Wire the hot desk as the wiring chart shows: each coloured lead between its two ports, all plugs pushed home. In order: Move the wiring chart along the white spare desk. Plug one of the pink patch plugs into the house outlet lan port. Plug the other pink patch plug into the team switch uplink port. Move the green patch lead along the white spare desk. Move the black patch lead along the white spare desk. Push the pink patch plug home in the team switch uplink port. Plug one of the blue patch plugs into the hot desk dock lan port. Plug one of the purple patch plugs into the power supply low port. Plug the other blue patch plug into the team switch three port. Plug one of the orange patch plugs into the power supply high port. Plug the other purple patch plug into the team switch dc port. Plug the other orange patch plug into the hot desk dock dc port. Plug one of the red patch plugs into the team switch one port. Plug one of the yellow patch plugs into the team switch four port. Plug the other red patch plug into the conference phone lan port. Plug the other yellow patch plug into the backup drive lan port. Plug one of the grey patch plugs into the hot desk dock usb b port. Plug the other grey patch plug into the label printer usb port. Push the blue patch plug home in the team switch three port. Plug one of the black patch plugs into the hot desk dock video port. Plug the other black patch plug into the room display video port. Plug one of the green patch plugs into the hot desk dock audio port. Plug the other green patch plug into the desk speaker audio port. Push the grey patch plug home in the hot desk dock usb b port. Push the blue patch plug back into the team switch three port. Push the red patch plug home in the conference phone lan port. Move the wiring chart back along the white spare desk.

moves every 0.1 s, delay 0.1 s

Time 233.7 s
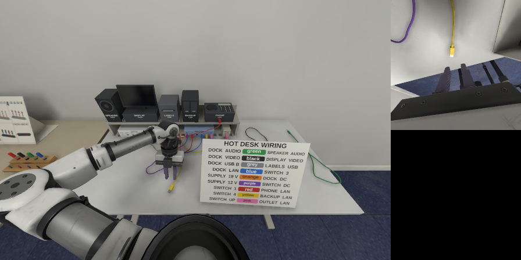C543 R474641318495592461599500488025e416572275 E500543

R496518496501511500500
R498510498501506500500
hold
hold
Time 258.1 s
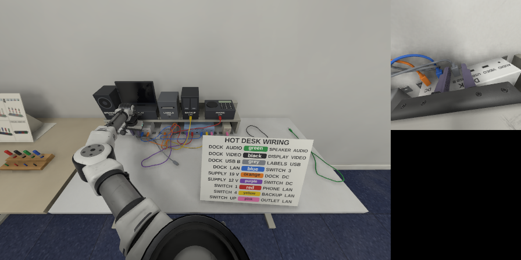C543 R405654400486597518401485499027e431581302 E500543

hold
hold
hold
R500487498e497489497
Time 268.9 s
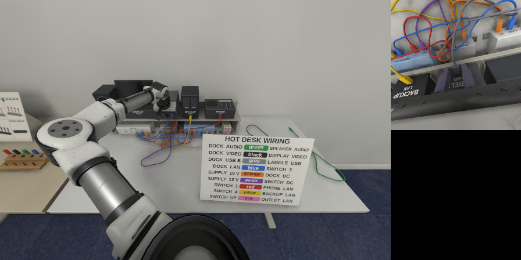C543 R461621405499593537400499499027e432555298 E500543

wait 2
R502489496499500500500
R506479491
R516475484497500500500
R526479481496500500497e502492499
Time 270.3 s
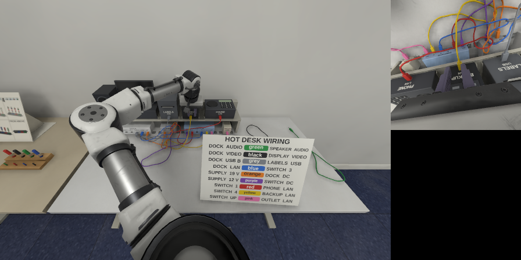C543 R501612398499597525400499499024e446553312 E500543

R534521503498500500500
R524532504498500500500
R513540503
R505544502e502520507
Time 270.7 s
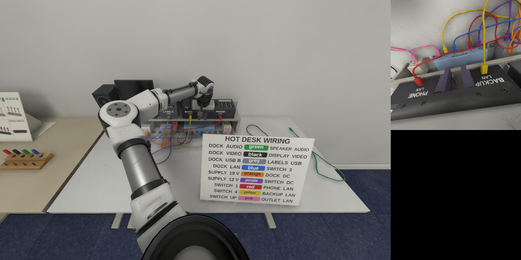C543 R511621400499597523400499499024e452556318 E500543

R500543501e500518505
R499539502e500518504
R500531501
R500522501
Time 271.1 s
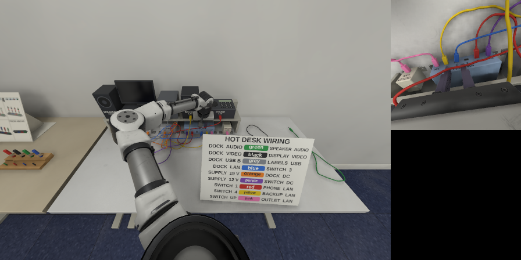C543 R512639400499597522400499499024e452564321 E500543

R500510500
hold
hold
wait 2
R499511501
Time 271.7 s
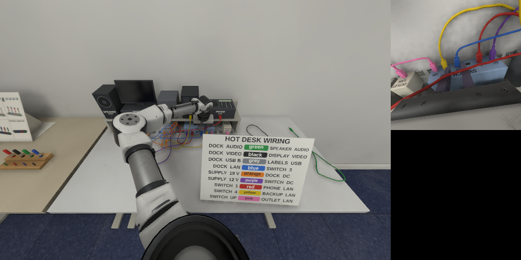C543 R512643400499597523400499499024e452567321 E500543

R499522503
R499524502
R499517501e502506502
R499509501
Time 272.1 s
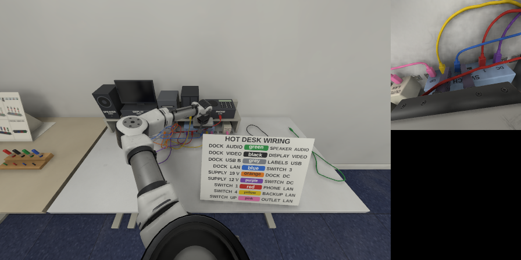C543 R512650401499597523400499499024e453572322 E500543

R499506501500500500490
R499501500500500500490
R500500500500500500490
R501500500500500500483
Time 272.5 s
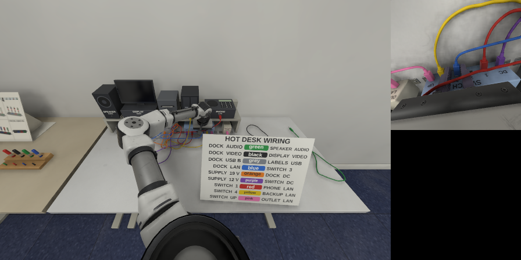C543 R511651401499597522400499499017e453572322 E500543

hold
hold
hold
hold
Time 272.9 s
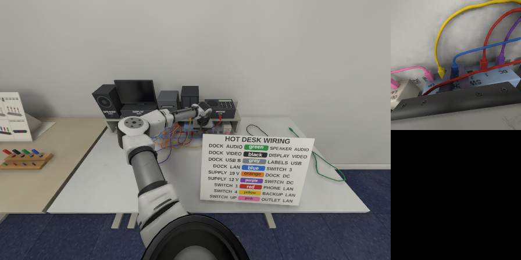C543 R511651401499597522400499499013e453572322 E500543

hold
hold
R500500500
R501500500
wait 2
R501501501
R500501503
R500501505
R500501508501500500500
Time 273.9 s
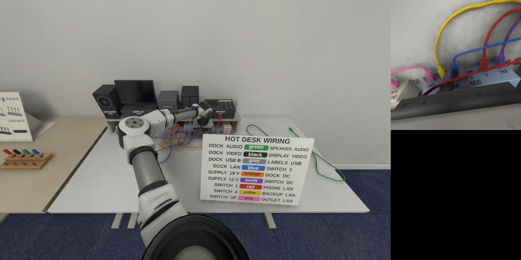C543 R512651401499598522400499499013e454572323 E500543

R500501509
R500501509
hold
hold
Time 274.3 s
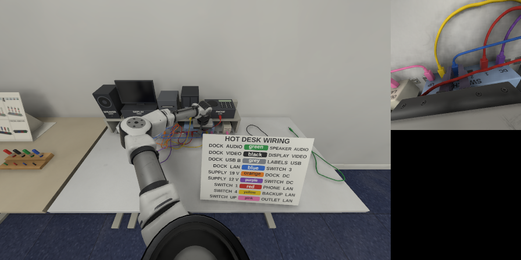C543 R512651402499598520400499499013e455573324 E500543

R500501506
R500501504
R500501502
R500501500
hold
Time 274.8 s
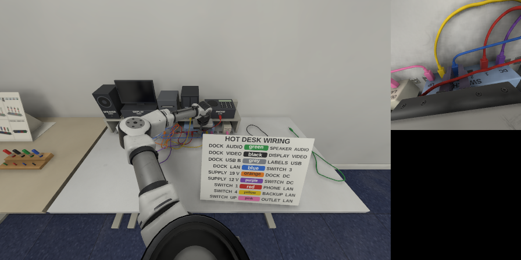C543 R512651401499598522400499499013e454572323 E500543

hold
R500501503501500500500
R500501505503500500500
R500501507
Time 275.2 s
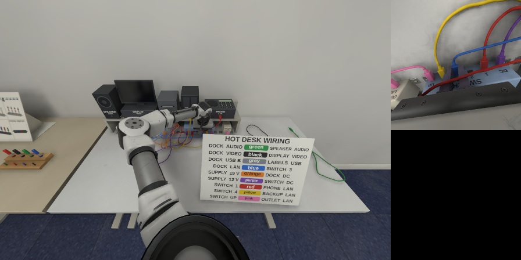C543 R512651402499597523400499500013e453573323 E500543

R500501508504499500500
hold
R500501508
R500501508502500499500
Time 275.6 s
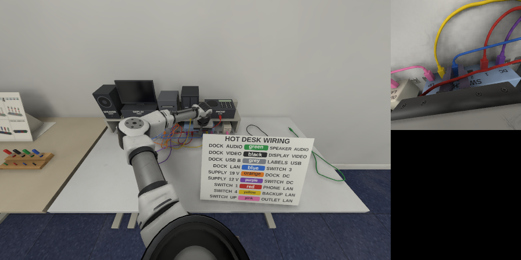C543 R512652402498597524400499499013e453573323 E500543

R500500508500500499500
R500500508499500500500
R500500508498500500500
R500500509498500500500e507499504
